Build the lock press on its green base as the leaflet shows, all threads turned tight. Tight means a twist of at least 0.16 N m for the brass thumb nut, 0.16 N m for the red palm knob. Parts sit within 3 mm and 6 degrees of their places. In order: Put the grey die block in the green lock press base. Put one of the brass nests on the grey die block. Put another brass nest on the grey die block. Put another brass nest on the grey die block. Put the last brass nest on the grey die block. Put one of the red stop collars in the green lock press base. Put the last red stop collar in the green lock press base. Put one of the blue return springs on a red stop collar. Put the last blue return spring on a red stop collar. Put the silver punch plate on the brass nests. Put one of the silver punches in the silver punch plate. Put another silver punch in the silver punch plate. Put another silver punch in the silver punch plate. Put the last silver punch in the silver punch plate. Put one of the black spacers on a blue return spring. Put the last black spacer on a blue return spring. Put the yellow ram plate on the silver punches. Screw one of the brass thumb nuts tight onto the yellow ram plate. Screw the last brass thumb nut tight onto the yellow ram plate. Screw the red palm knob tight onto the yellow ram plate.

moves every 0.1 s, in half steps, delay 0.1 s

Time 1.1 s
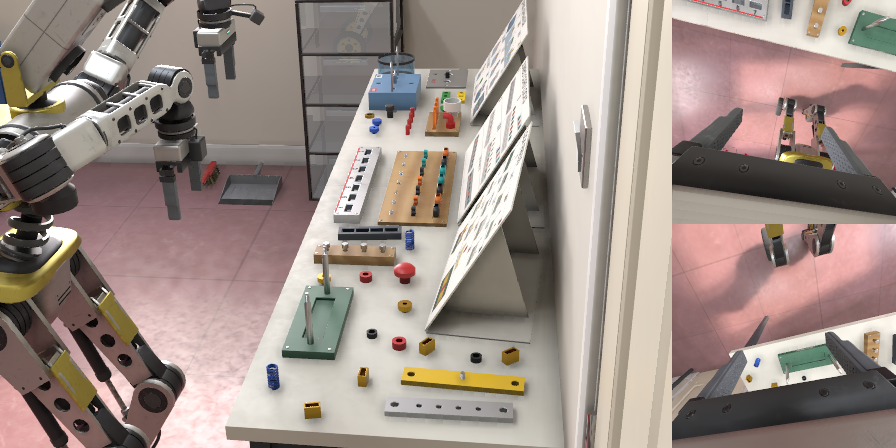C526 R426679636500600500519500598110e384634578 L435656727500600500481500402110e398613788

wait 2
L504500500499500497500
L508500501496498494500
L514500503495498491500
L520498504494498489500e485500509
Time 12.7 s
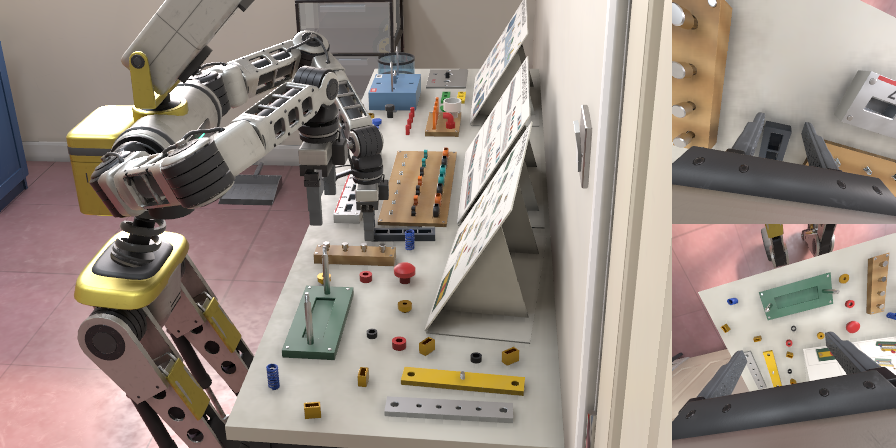C526 R487679624500600500519500598110e445634566 L508744726500600500508500600053e478657783

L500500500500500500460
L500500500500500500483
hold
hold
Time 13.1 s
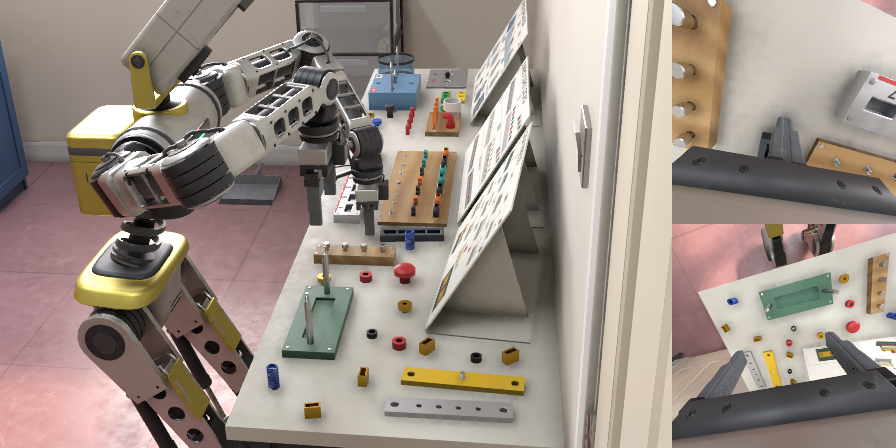C526 R487679624500600500519500598110e445634566 L508744726500600500508500600000e478657783

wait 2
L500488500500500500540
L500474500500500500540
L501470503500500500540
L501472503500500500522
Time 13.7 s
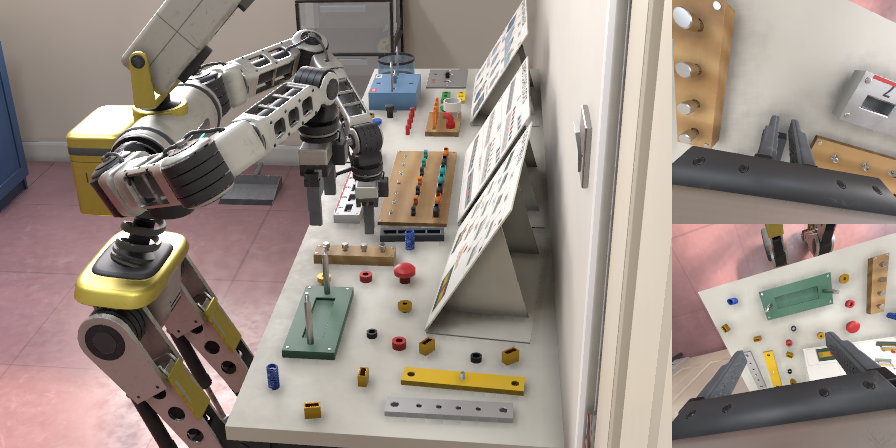C526 R487679624500600500519500598110e445634566 L508741726500600500508500600030e477656784

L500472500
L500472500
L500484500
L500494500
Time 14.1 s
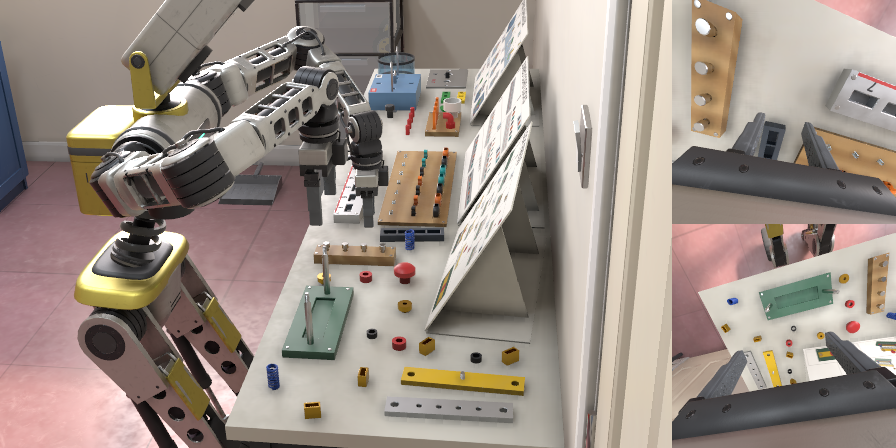C526 R487679624500600500519500598110e445634566 L508736726500600500508500600052e475654785

hold
hold
L512494498501500498500
L526488495500500496500
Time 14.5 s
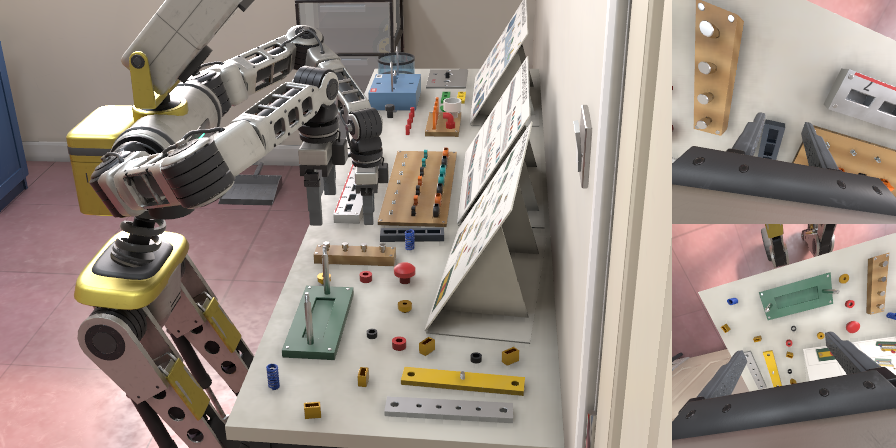C526 R487679624500600500519500598110e445634566 L508734726500600500508500600052e475654786

L548478489498500488500
L566472486498502484500
L578478484499502482500
L575492485498500484500
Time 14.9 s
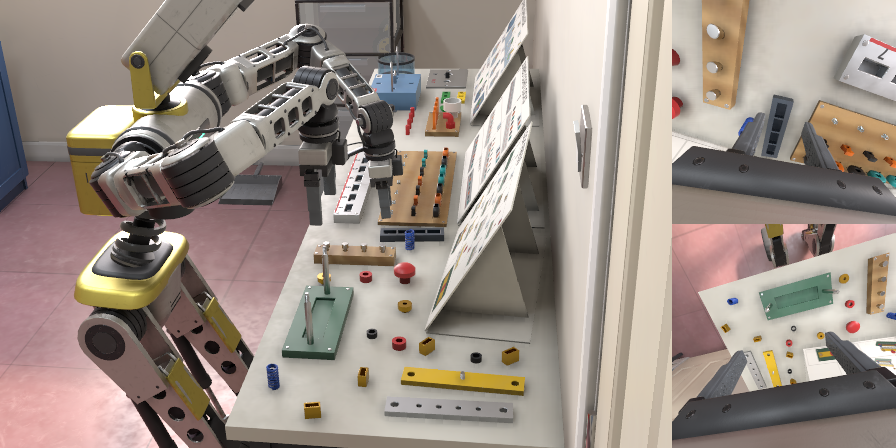C526 R487679624500600500519500598110e445634566 L520729724509600499508500600052e477653783

L552512489498500488500
L528524494499500491500
L510524497
L499520497
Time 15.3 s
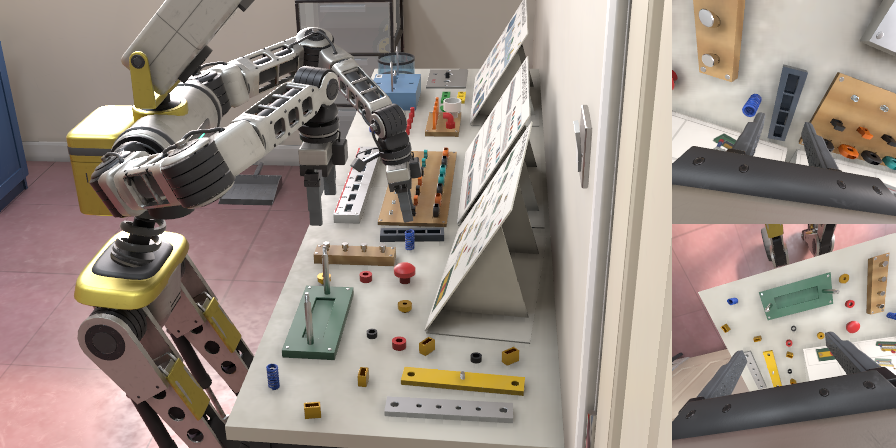C526 R487679624500600500519500598110e445634566 L529732722517599499508500600052e481654779

hold
L497504501
hold
hold
L504518500
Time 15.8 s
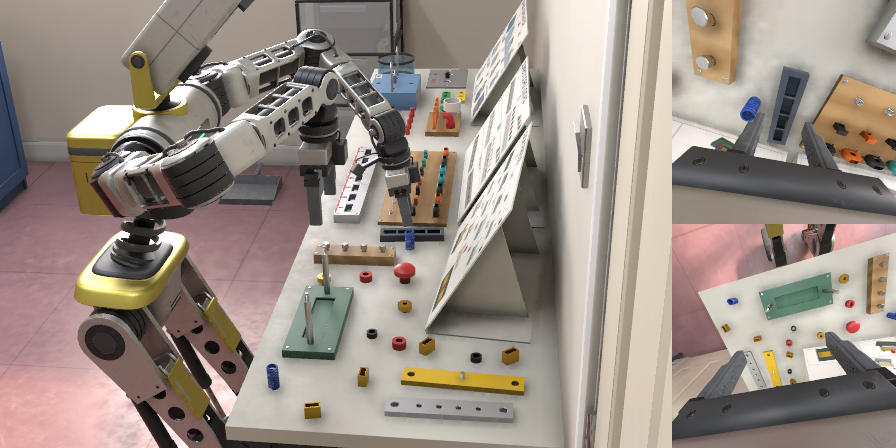C526 R487679624500600500519500598110e445634566 L529734722517598499508500600052e482655779

L506536500500502500500
L506542500e512512486
L506538500
L504524500
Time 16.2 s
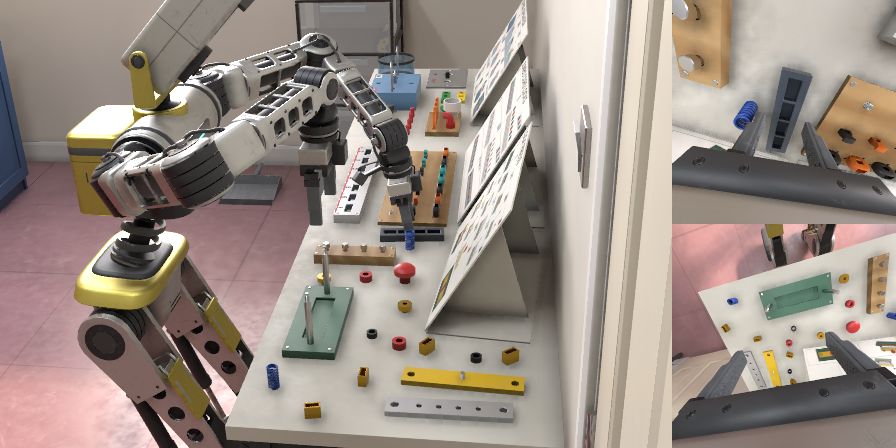C526 R487679624500600500519500598110e445634566 L530739722517599499509500600052e483657777

L502512501
hold
hold
L500500500500500500460
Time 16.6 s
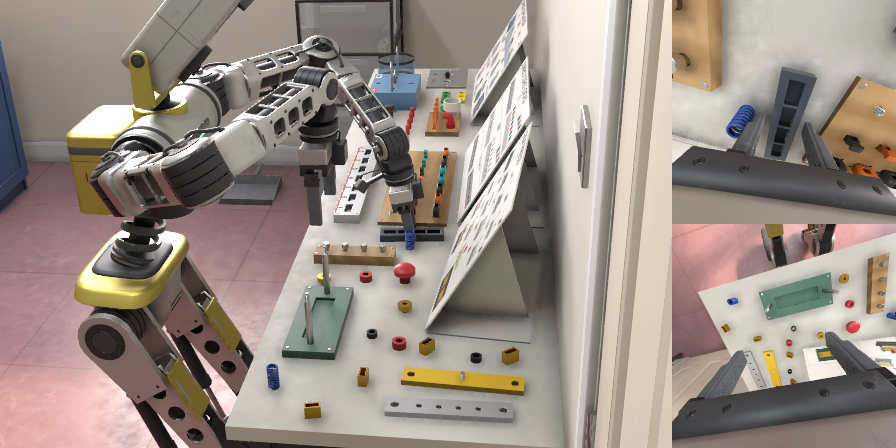C526 R487679624500600500519500598110e445634566 L531744722517598499509500600052e484658776

L500500500500500500460
L500500500500500500460
L500500500500500500490
L500500500500500500490
L500500500500500500490
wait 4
R496500488500502500500 L500486500
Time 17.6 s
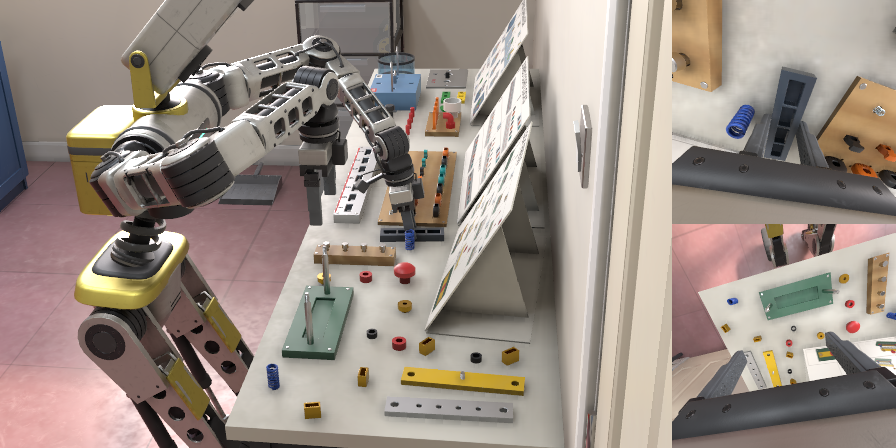C526 R487679624500600500519500598110e445634566 L531744722517598499509500600036e484658776

R492498471500508500500 L500468500500502500500
R486496445500516500500 L501436498501510498500
R482494422500522500500 L499408497501518498500
R477494407500528500500 L500390496500526500500
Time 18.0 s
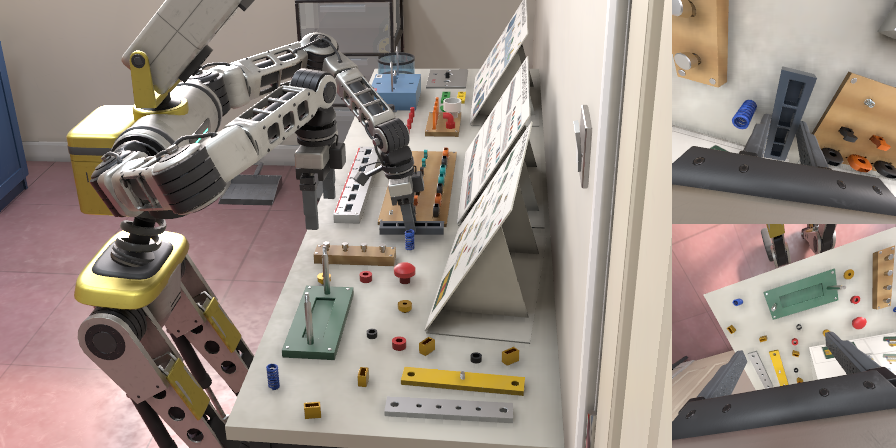C526 R486678618500600500525500597110e441636563 L531737722517599498512500599036e483656778

R475494401500532500500 L497382490500530500500e483460510
R478494411500528500500 L492382477500534500500e485454505
R482494428500522500500 L483388463500536500500e494458493
R490496451497514501500 L471404439500538500500e506460479
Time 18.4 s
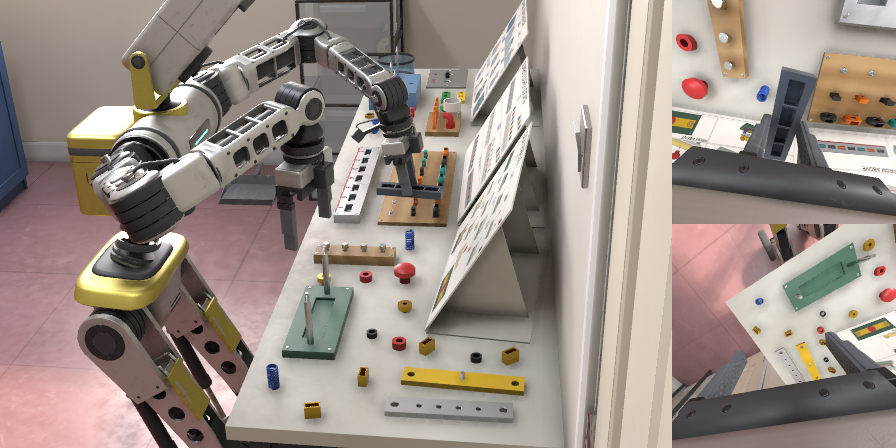C526 R481677598500600501545499589110e427642554 L530713720516598494533500594036e479647780

R493498469497508501500 L461424420500538500500e515462467
L455450404500540500500e525470454
L450472395500542500500e531476444
R500500500 L447492392498542499500e534484436
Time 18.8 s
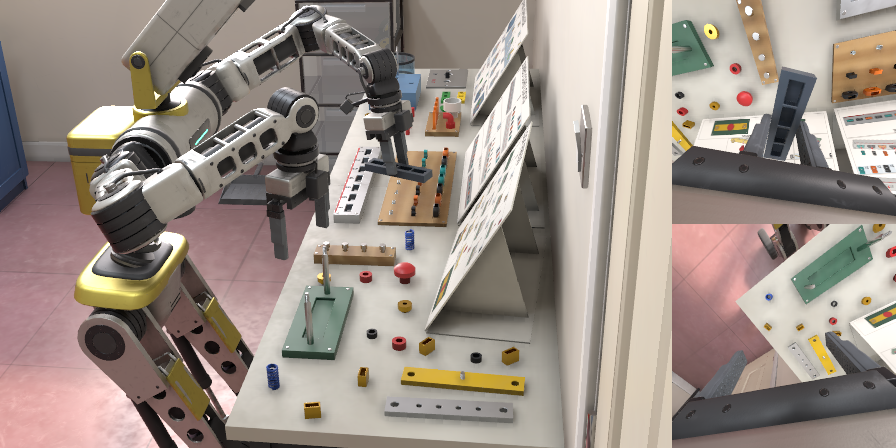C526 R479676590500600500552500586110e422643552 L522697703514599490559499581036e482640773

L447502392498542499500e535488430
L447508392500540500500e534492421
L447508392500540500500e530494415
L446508394499542502500e525496411
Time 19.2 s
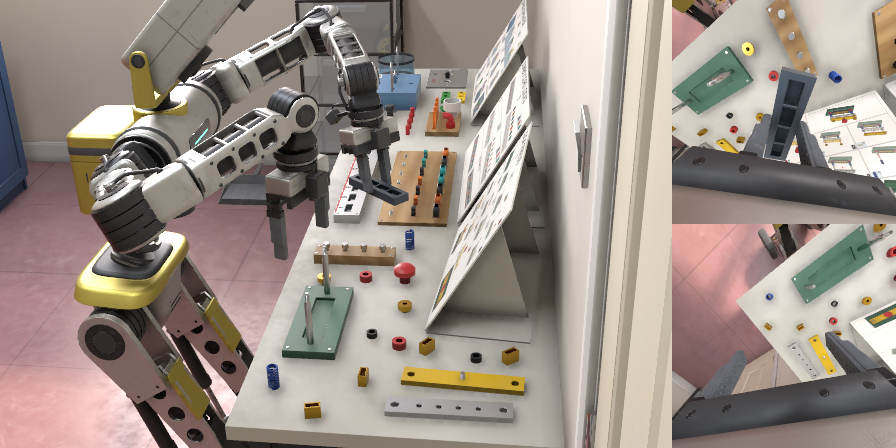C526 R479676590500600500551500586110e422643552 L510697680511599487581499558036e490637758

L446508394497542501500
L448512395498540499500
L450522395498538499500
L452536401498538499500
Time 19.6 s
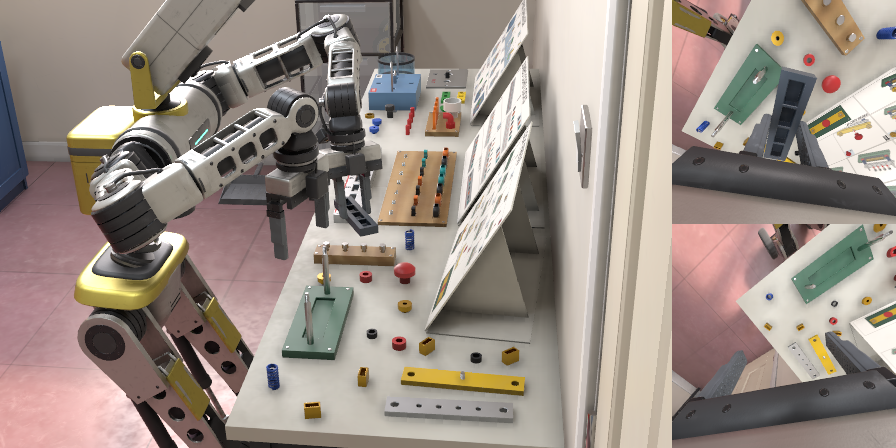C526 R479676590500600500551500586110e422643552 L499700656505599484595500530036e495637737

L454554410500536500500
L463574427500534500500
L471588443498532499500
L482590465498528499500
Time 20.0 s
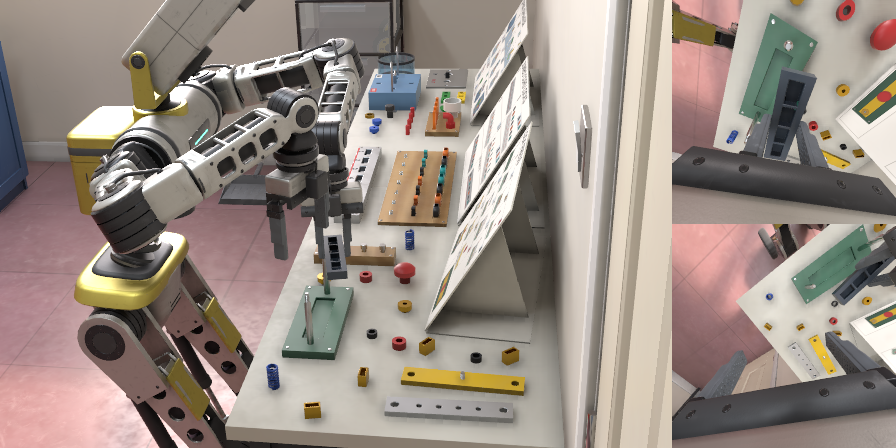C526 R479676590500600500551500586110e422643552 L490709638501599483600500506036e496645717

L490580481500522500500
L496560494500514500500e500534485
L500542500500508500500e499520491
L501526503500504500500e500512496
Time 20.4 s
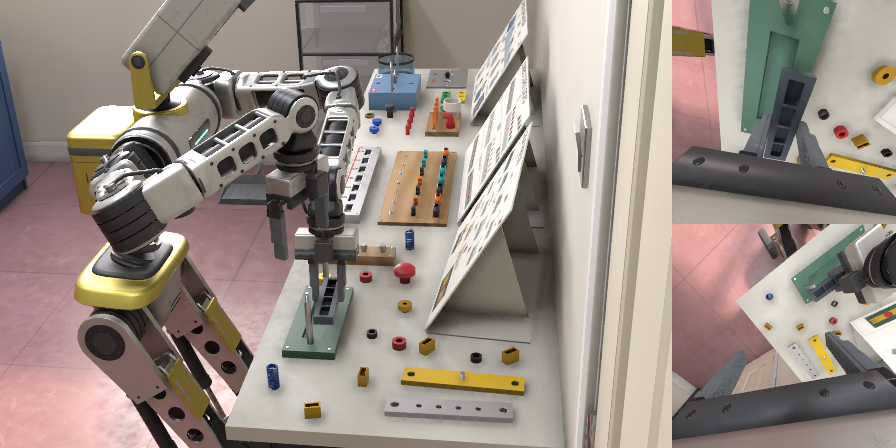C526 R479676590500600500551500586110e422643552 L486728631497599483599500486036e496656709

L501516503e500506500
L502506501
hold
hold
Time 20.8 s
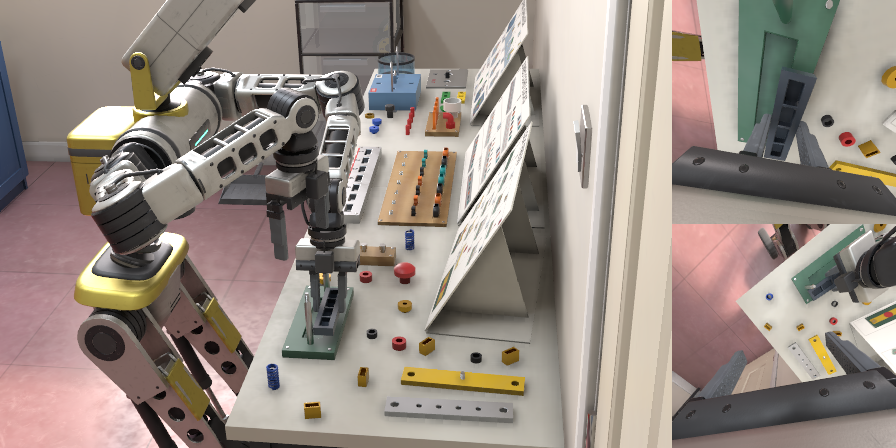C526 R479676590500600500551500586110e422643552 L486734631497599483599500483036e496658709

hold
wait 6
L500486500
L501472503
L504456510499500497500
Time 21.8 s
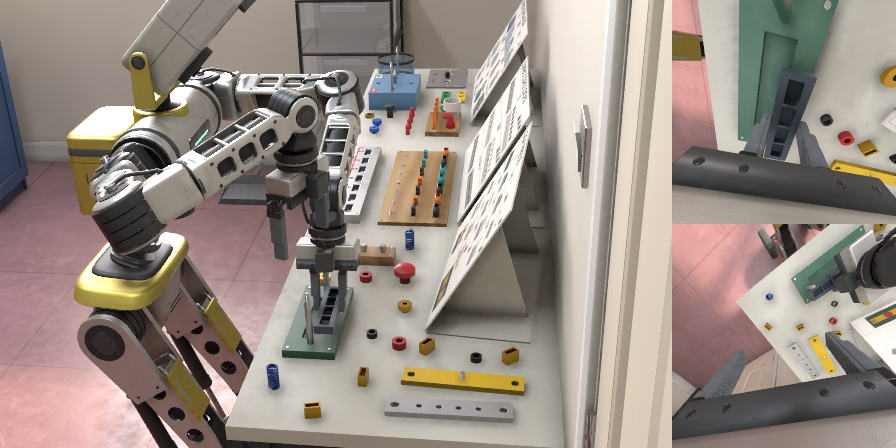C526 R479676590500600500551500586110e422643552 L486732631497599483599500484036e496657709

L508442523500500496500
L517424544500500494500
L525410562501500492500
L527404571502500490500
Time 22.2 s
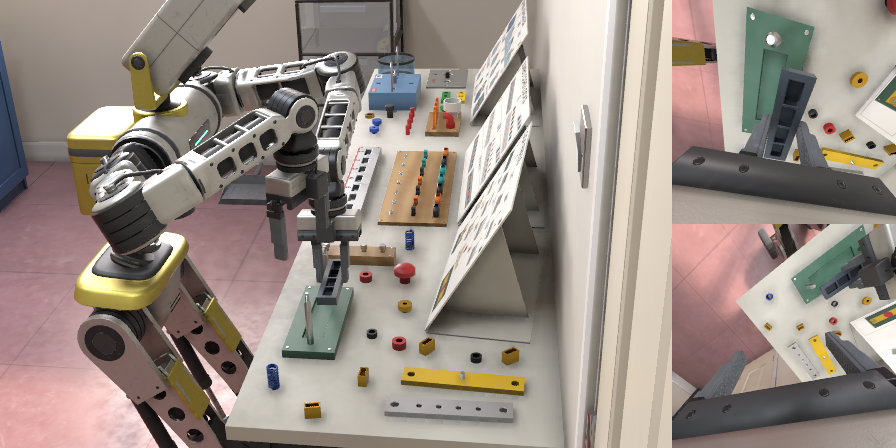C526 R479676590500600500551500586110e422643552 L489719638501599483599496484036e497649715

L528404574505500489500
L530404575505500489500
L532402576503500488500
L531402577501498487500
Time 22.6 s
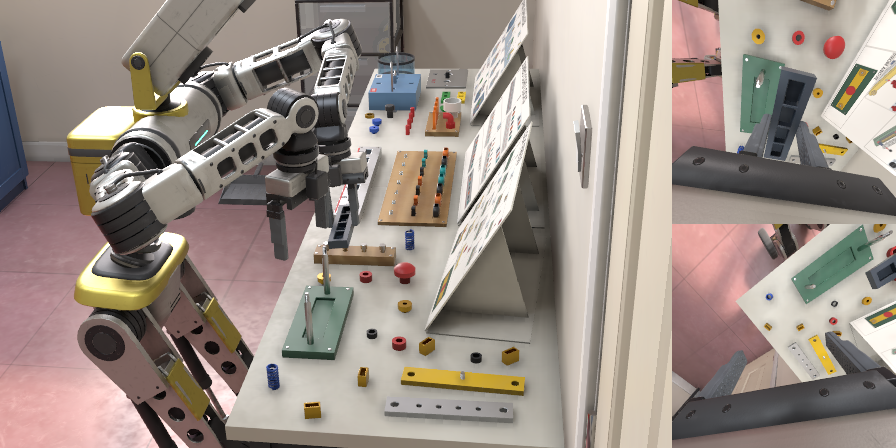C526 R479676590500600500551500586110e422643552 L495698654509598485598488483036e495637732

L529402577503498488500e470454574
L530402575503498486500e466456568
L530402575503500486500e465466566
L531402577503500486500e464474563
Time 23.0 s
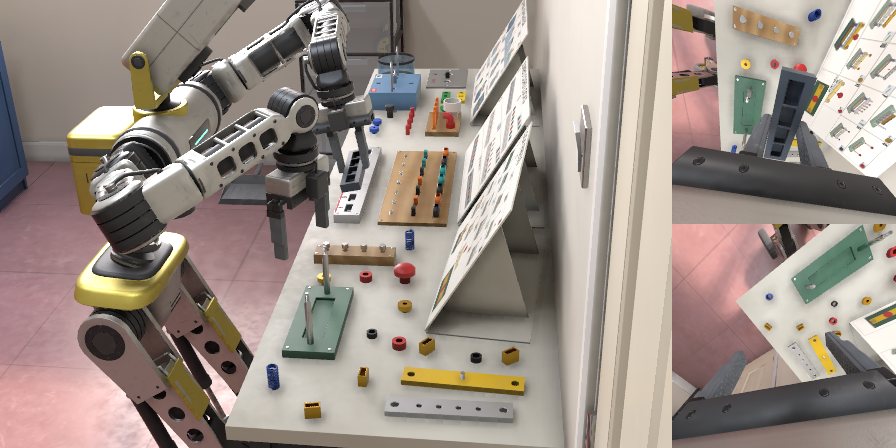C526 R479676590500600500551500586110e422643552 L501680669518597487597480484036e489628748

L532402576503498488500e463478559
L532400576503498488500e464480552
L532400576503498486500e464482546
L531402577502498486500e466486540
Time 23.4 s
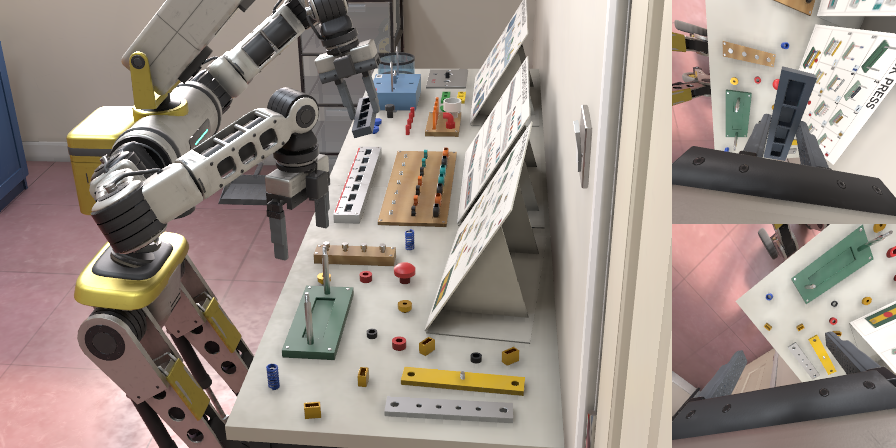C526 R479676590500600500551500586110e422643552 L508657687528595489594470484036e481623761

L530402575501498487500e467486534
L530400575503498488500
L530402575503498488500
L527414567502498490500e466474514
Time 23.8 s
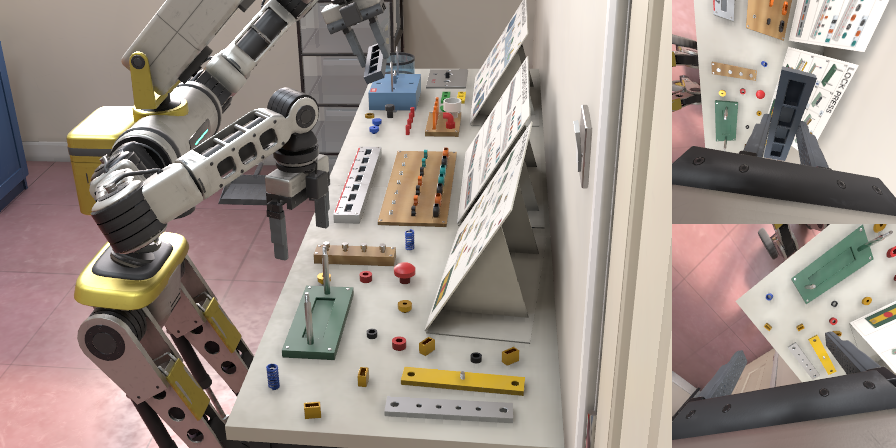C526 R479676590500600500551500586110e422643552 L514636704537593491591462485036e474620768

L522428557501498492500e468472509
L515446538e482484501
L508468523e492492499
L505484509501500498500
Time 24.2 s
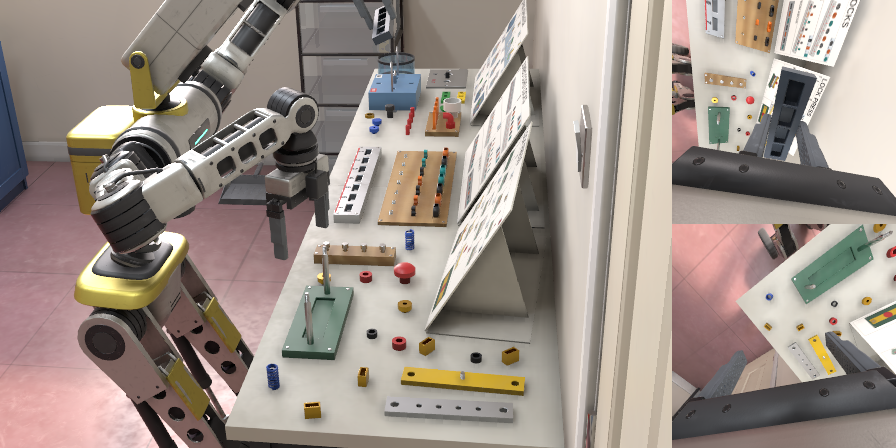C526 R479676590500600500551500586110e422643552 L518623714541591491590458485036e469616770

hold
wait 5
L497498501
hold
L498496499
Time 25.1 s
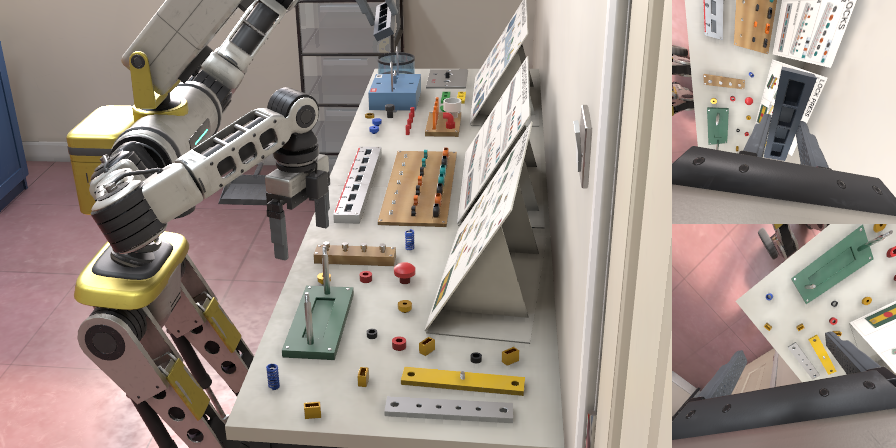C526 R479676590500600500551500586110e422643552 L519621715541591492589458485036e468615770

hold
L498496499
B508500500
B521500500
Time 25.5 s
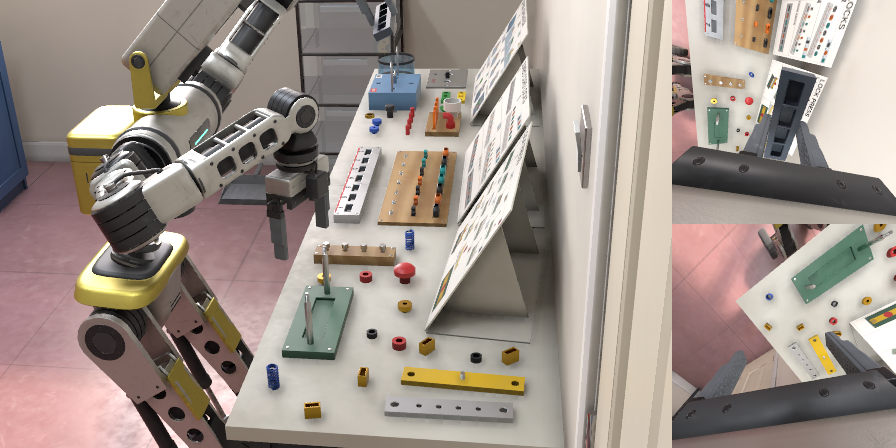C526 R479676590500600500551500586110e422643552 L519621715541591492589458485036e468615770

B530500501
B527500501
hold
hold
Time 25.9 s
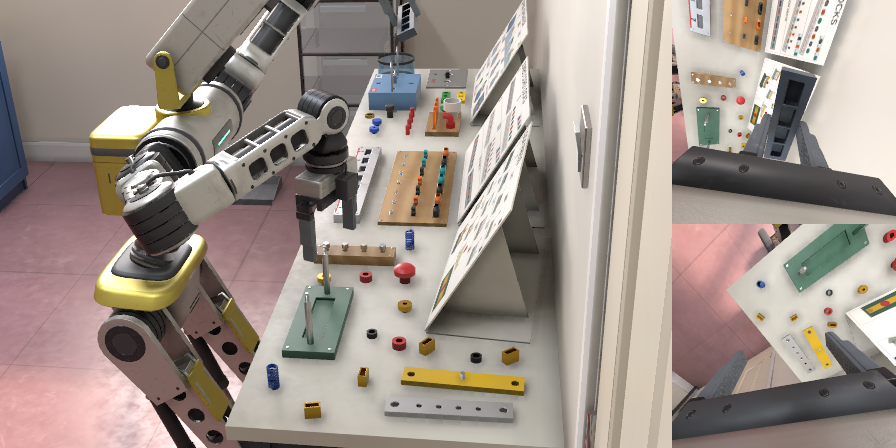C526 R491677588499600500551500586110e433643550 L531622713541591492590458485036e478615768

hold
hold
hold
hold
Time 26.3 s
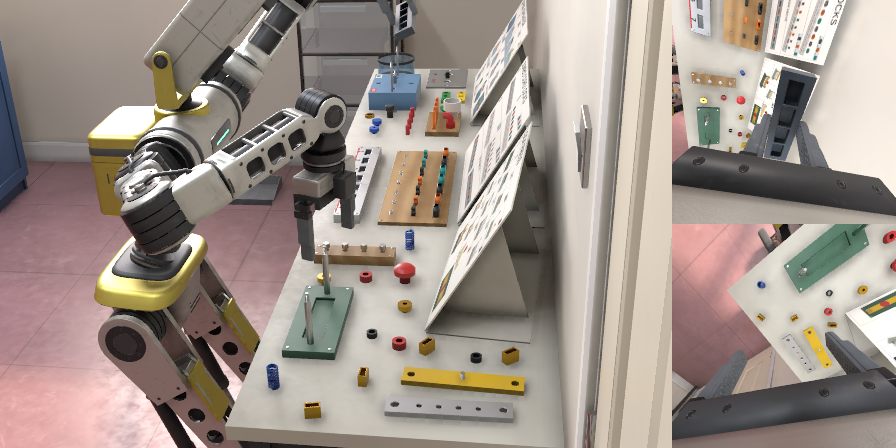C526 R490676589500600500551500586110e433643550 L529621713541591492589458485036e478615768

hold
hold
hold
L491506490
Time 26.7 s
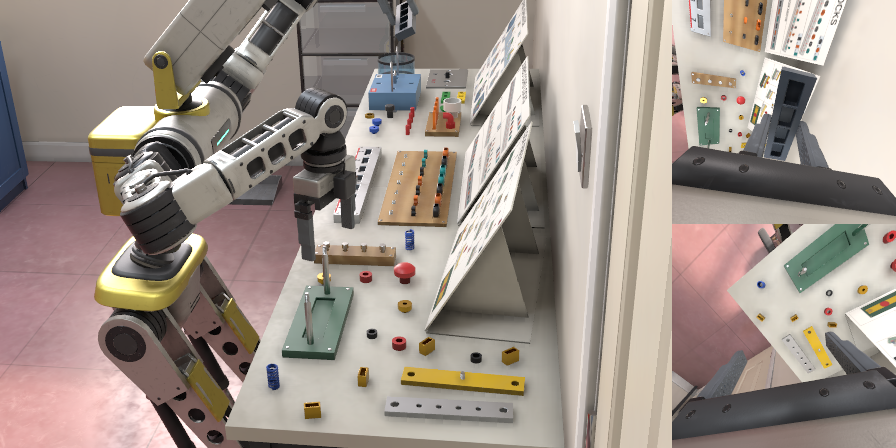C526 R490676588500600500551500586110e433643550 L529621713541591492590458485036e478615768

L481518477499500502500
L470536458498502504500
L460552439500502506500
L453562425499502508500
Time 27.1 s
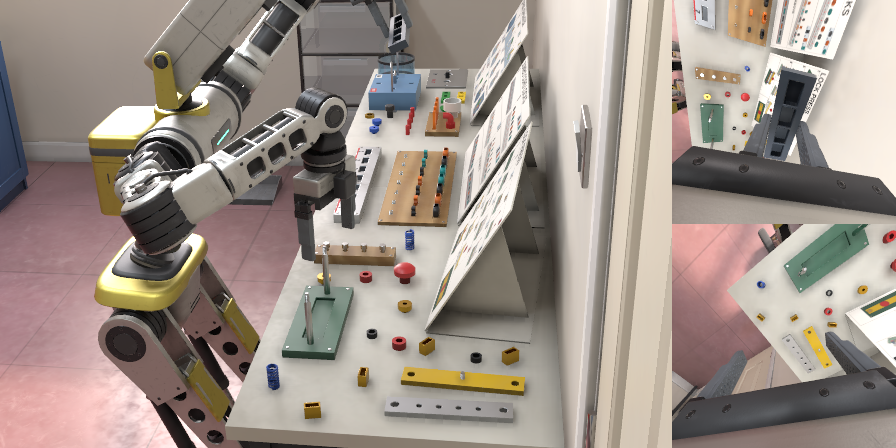C526 R490676589500600500551500586110e433643550 L526626708540591491590459485036e479616768

L449566419498502510500
L447568418498502510500e515492467
L447566418498502510500e516490461
L445566417498500510500e521492454
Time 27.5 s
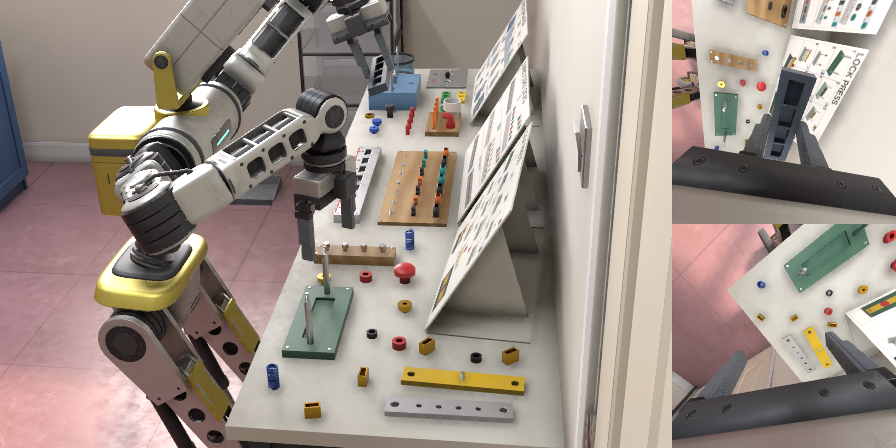C526 R490676588500600500551500586110e433643550 L514643689533594490593466484036e483615763

L445568417497500512500e524494447
L447568418497502512500e524494441
L447566418497502512500e524496436
L447568418497502512500e522500429
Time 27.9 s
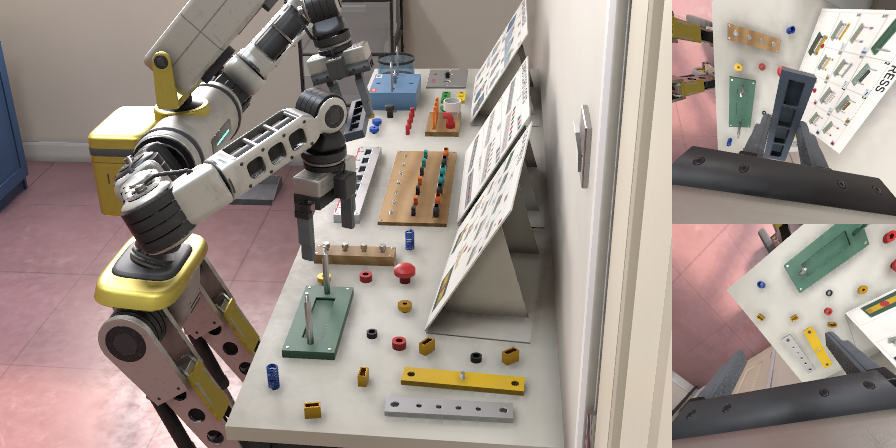C526 R490676588500600500551500586110e433643550 L502658671524596488595474484036e488614751

L449568419497502512500e522504425
L451572424497502512500e521510422
L452578427497500512500e518516423
L458586433496500509500
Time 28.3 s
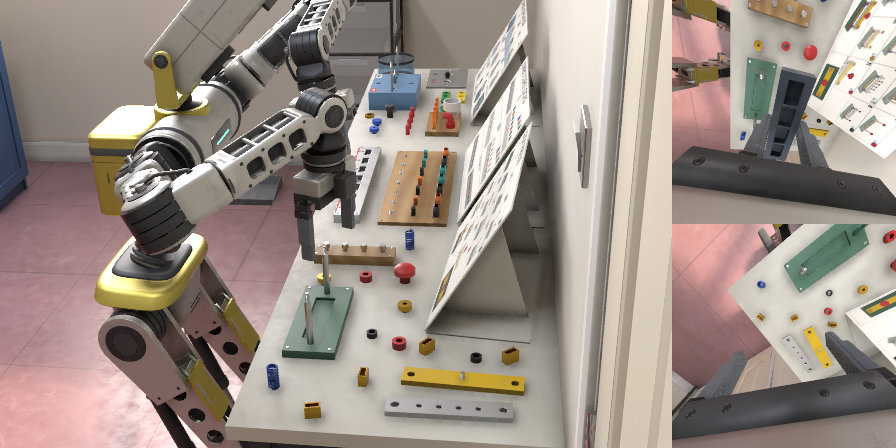C526 R490676588500600500551500586110e433643550 L491675654515598487597483484036e493615735

L463592442496502509500
L468600452497502512500
L475606462497500512500
L482608471498500510500
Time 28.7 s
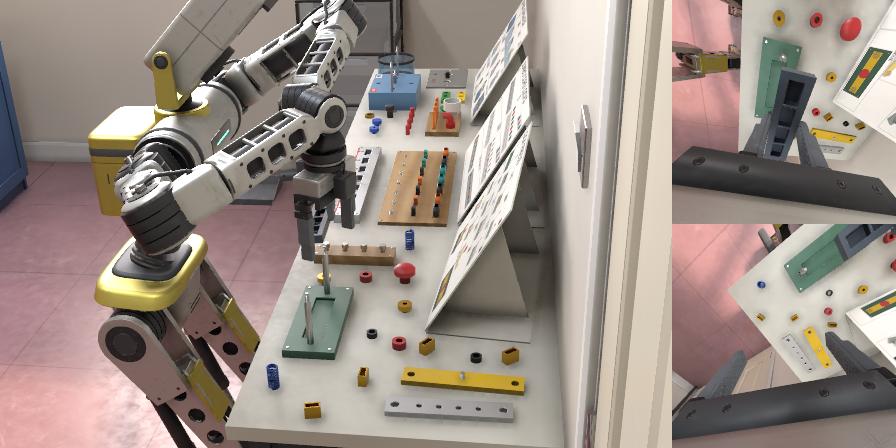C526 R490676588500600500551500586110e433643550 L483696642507599485598491483036e497622719

L489610480498500510500e517554457
L493612491497500507500
L499606497497500507500
L500588500
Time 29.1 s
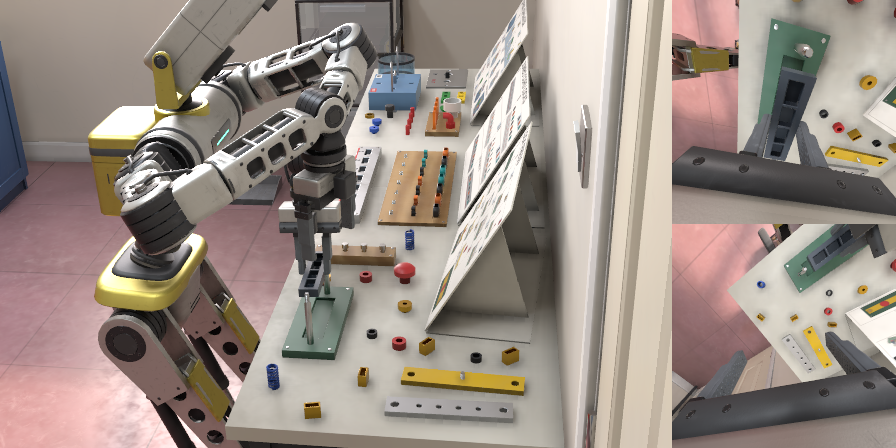C526 R490676588500600500551500586110e433643550 L480721638500599483599497484036e502634710

L502566501498500504500
L500542500
L500526500
L500518500
